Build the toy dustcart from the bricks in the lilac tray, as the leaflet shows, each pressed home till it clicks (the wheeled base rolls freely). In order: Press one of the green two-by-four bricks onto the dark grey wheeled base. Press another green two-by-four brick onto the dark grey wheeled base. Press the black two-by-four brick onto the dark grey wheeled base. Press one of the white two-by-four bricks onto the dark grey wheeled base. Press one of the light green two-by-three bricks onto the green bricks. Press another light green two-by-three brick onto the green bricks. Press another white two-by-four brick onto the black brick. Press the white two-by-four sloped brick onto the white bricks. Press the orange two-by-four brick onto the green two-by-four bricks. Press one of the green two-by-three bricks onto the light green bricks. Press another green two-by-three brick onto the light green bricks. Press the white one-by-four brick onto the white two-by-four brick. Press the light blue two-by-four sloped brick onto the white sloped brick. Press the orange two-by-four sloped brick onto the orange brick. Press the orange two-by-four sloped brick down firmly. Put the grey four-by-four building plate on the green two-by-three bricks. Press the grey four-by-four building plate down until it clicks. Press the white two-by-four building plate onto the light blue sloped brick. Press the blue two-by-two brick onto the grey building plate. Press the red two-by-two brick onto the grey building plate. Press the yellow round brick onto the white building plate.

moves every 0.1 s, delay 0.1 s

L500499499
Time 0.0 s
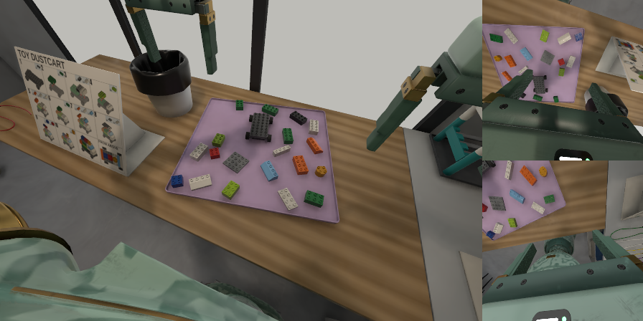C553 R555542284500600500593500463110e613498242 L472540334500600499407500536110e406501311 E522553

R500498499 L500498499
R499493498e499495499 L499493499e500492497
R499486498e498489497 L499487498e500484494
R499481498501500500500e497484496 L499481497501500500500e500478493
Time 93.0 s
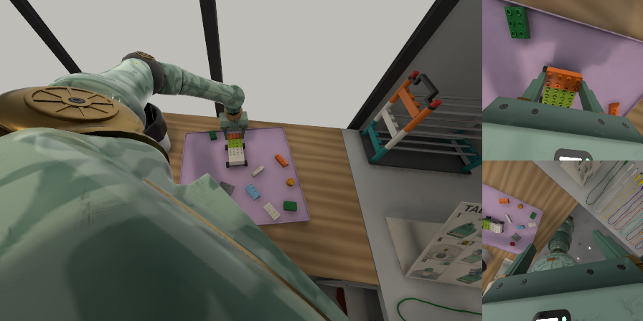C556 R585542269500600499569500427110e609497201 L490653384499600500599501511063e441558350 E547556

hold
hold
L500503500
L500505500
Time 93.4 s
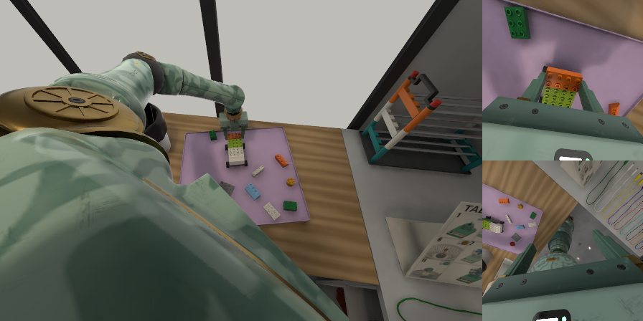C556 R585542269500600500569500427110e609497201 L490653384499600500599501511063e441558350 E547556

L500507499
L500508499
hold
hold
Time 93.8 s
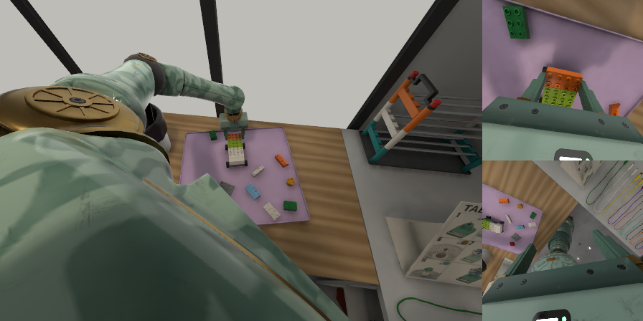C556 R585542269500600500569500427110e609497202 L490654384499600500599501511063e442559350 E547556

L500504500
L500502500
hold
hold
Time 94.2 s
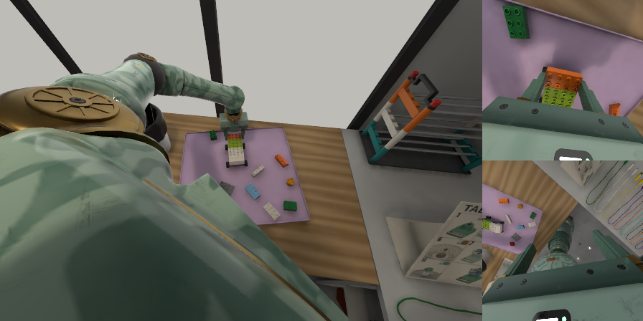C556 R585542269500600500569500427110e609497201 L490654384499600500599501511063e442559350 E547556

L500501499
hold
hold
hold
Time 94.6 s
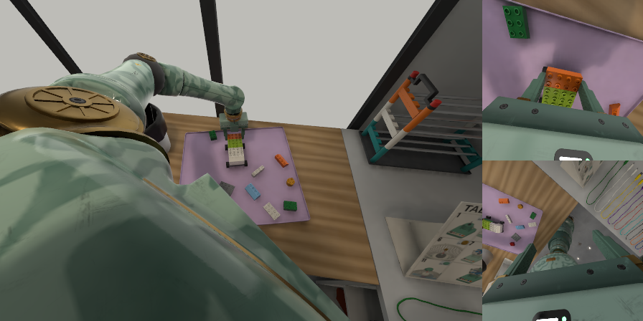C556 R585542269500600500569500427110e609497201 L490654384499600500599501511063e442559350 E547556

hold
L500501500500500500510
L500500500500500500509
L500498500
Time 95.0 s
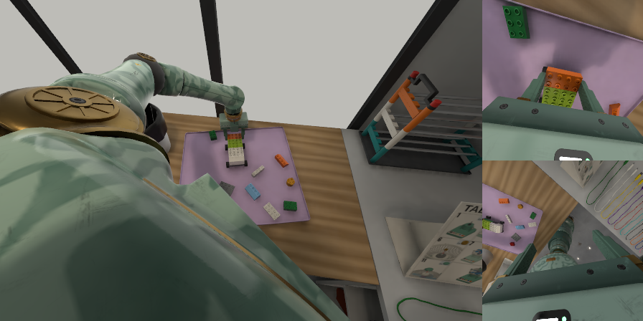C556 R585542269500600500569500427110e609497201 L490654384499600500599501511071e442559350 E547556

L500494500
L500486499
L497479501
L485480508500498500500
